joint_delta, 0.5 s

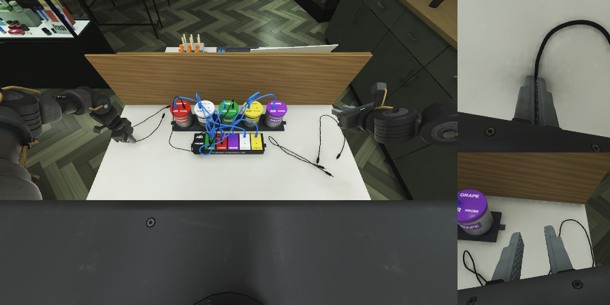R joints 84 81 -102 132 -29 -46 -85, 517 -419 267, 80 0 -60, 19 -95 25, 28. L joints 77 45 -121 59 -51 11 25, 540 510 12, 0 0 -100, 100 7 0, 2. Torso joints 829. Base. Head 0 63. Camera 113 0 705, 46 0 -89, 0 -100 0

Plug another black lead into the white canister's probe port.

R500501500502500499500500 L508541511588496451525498 B500500500
